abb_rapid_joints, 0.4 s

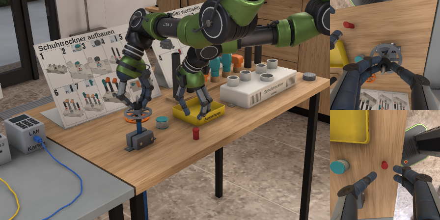R joints -20 -15 102 -28 -63 -130, 389 -152 92, -8 0 -100, -92 38 7, 36, tips 0 -27 146, 12 26 147, -12 26 147. L joints -38 29 56 -34 -84 -88, 548 -83 140, -6 -8 -99, 63 77 -10, 18, tips 0 19 144, 12 -16 145, -12 -17 146. Torso joints 808. Base. Camera 90 1125 685, 27 -87 -41, -96 -27 -5
T_ROB_R: MoveAbsJ [-20.5,-15.2,101.8,-28.0,-62.7,-130.3], vmax, fine, tool0;
T_ROB_R: g_MoveTo 35.7;
T_ROB_R: Set_thumb [0.0,-26.9,145.8];
T_ROB_R: Set_index [11.5,25.8,146.6];
T_ROB_R: Set_middle [-11.5,26.1,146.7];
T_ROB_L: MoveAbsJ [-38.0,28.7,55.8,-34.4,-84.3,-88.0], vmax, fine, tool0;
T_ROB_L: g_MoveTo 18.2;
T_ROB_L: Set_thumb [0.0,18.6,143.6];
T_ROB_L: Set_index [11.5,-16.3,145.4];
T_ROB_L: Set_middle [-11.5,-17.0,146.2];
Set_torso [808.2];
Set_base [0.0,0.0,0.0];

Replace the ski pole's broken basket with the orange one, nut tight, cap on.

T_ROB_R: MoveAbsJ [-20.4,-15.1,101.7,-28.0,-62.7,-130.4], vmax, fine, tool0;
T_ROB_R: g_MoveTo 36.3;
T_ROB_R: Set_thumb [0.0,-27.3,145.7];
T_ROB_R: Set_index [11.5,25.7,146.7];
T_ROB_R: Set_middle [-11.5,26.5,146.6];
T_ROB_L: MoveAbsJ [-35.7,41.4,33.9,-17.3,-105.5,-30.3], vmax, fine, tool0;
T_ROB_L: g_MoveTo 3.0;
T_ROB_L: Set_thumb [0.0,-14.3,124.6];
T_ROB_L: Set_index [11.5,10.6,132.4];
T_ROB_L: Set_middle [-11.5,13.0,131.2];
Set_base [-0.2,-0.1,0.0];
